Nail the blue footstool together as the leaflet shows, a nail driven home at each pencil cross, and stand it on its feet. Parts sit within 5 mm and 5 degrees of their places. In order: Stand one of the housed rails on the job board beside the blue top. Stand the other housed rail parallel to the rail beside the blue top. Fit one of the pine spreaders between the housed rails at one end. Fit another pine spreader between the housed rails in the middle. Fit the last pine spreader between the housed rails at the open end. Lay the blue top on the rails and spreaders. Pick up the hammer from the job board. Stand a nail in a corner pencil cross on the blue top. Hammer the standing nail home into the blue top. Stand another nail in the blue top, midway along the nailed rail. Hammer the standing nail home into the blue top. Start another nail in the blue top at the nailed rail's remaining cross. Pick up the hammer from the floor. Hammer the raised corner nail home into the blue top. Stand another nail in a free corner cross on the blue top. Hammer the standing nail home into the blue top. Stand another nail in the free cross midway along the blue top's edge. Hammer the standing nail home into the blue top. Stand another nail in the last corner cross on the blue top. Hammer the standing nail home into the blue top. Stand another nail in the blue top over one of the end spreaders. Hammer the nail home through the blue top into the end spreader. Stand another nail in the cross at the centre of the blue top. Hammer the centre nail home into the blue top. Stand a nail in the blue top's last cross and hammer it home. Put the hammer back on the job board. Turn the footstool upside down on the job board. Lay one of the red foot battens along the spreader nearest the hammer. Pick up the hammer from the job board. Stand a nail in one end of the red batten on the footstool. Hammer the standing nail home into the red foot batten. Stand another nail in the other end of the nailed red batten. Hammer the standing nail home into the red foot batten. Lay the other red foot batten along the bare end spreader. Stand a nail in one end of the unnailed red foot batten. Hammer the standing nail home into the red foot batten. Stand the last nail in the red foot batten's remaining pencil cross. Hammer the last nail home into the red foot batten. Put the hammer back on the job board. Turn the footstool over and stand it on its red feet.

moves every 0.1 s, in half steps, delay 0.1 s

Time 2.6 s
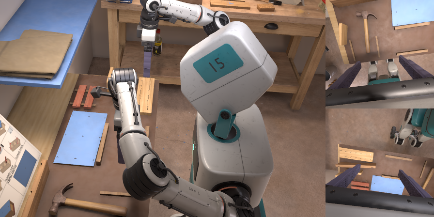C542 R499705538500600500496500400128e564667561 L483718444500600500504500600128e500665372

hold
R500494500 L500494500
R500480500e500482500 L500480500e500482500
R500464500e500464500 L500464500e500464500
R500454500e499454498 L500452500e500454500
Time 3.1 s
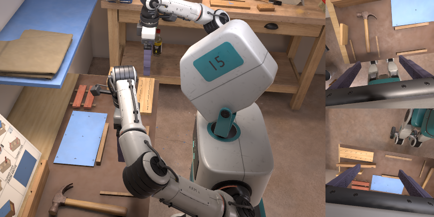C542 R499700538500600500496500400128e564663561 L483714444500600500504500600128e501661372

R500450500e499454498 L500450500e503456501
R500454500e499456498 L500454500e501458502
R500464500e501462502 L500464500e499460498
R500480500e502472506 L500480500e497468497
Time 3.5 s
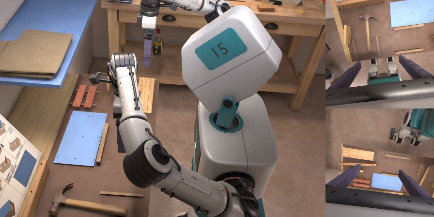C542 R499690538500600500496500400128e564654561 L483704444500600500504500600128e501651372

R500494500
hold
hold
hold
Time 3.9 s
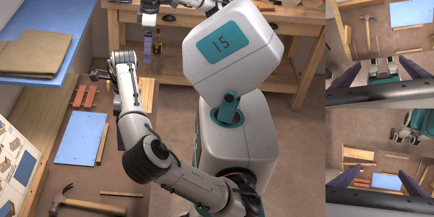C542 R499690538500600500496500400128e564652561 L483703444500600500504500600128e500649372

hold
B500500502
B500500509
B500500519
B500500530
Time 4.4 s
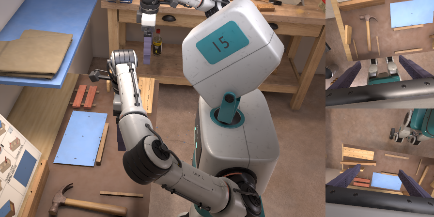C542 R497690537500600500498500400128e560652561 L483703442500600500502500600128e502649370

B500500539
R499500498 L499500498 B500500547
B500500555
R499500498 B500500563
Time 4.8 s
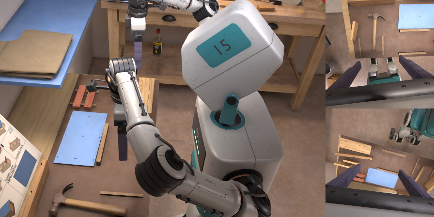C542 R485690526500600500510500401128e543652557 L483703430500600500489500599128e512649360

B500500569
B500500573
R499498498 L502500499 B500500576
B500500579
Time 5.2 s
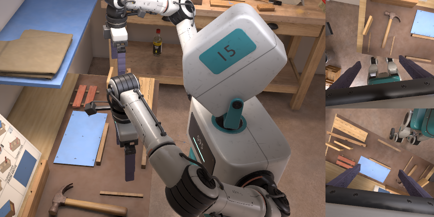C542 R468690505500600500531500405128e518652547 L486703411500600500469500595128e531649348

B500500580
R500500500 B500500580
B500500578
B500500575
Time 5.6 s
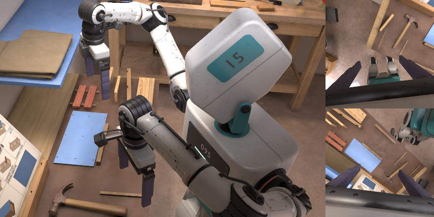C542 R455690476500600500553500415128e493652530 L496703390500600500446500584128e554649340

B500500570
B500500565
B500500559
B500500552
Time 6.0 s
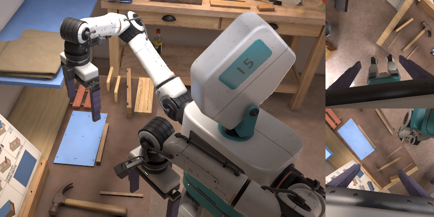C542 R450690450500600500570500428128e476652511 L508703374500600500430500571128e574649337

B500500543
R499500503 B500500534
B500500524
L498500501 B500500514
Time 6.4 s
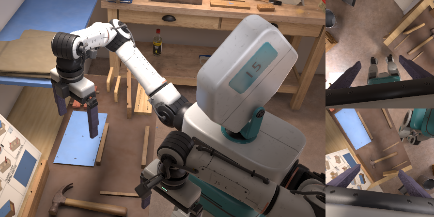C542 R449690435500600500578500437128e469652500 L516703366500600500422500562128e585649338

R501500502 B499500505
L499500503 B492500501
B481500500
B468500500
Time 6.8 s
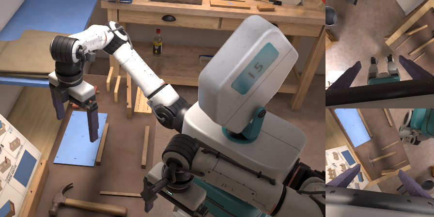C542 R450690434500600500579500439128e471652502 L518703367500600500421500561128e588649341

R504498505 B457500499
B448500500
B442500500
B438500500
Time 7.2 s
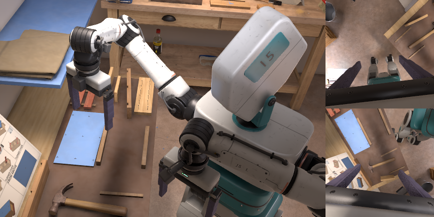C542 R462690450500600500579500439128e484652519 L530703383500600500421500561128e601649358

B436500500
B436500500
B439500500
L499500498 B444500500
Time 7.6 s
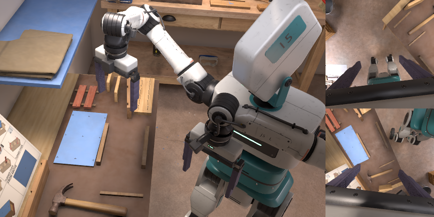C542 R480690473500600500579500439128e501652541 L547703405500600500421500561128e618649380

B452500500
B461500500
B471500500
B483500500
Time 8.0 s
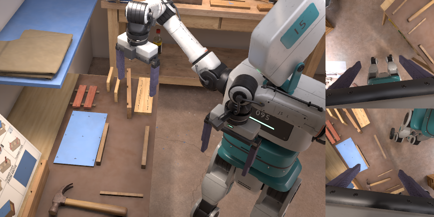C542 R492690489500600499579500439128e512652556 L560703421500600500421500561128e629649394

B494500498
B500500493
B501500484
B500500474
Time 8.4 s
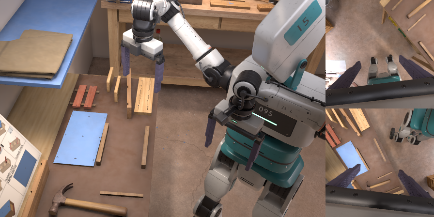C542 R493690492500600500578500437128e514652559 L560703423500600500422500562128e628649395

R501498504 B500500463
R499500504 L499500503 B500500454
B499500446
B499500440
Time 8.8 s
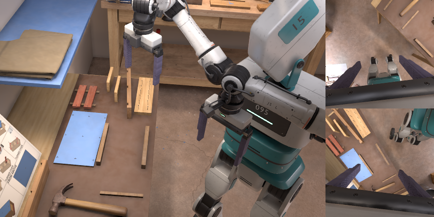C542 R494690508500600500570500428128e524653573 L552703431500600500430500571128e614649395

B500500433
B500500428
R500500500 L498500501 B500500424
B500500422
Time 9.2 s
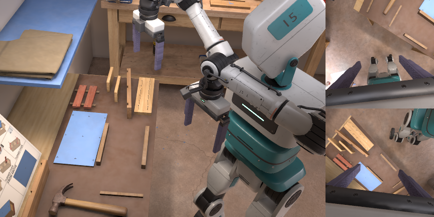C542 R499690534500600500554500416128e543653592 L540703447500600500446500584128e593649399

B500500420
B500500420
B500500422
B500500425
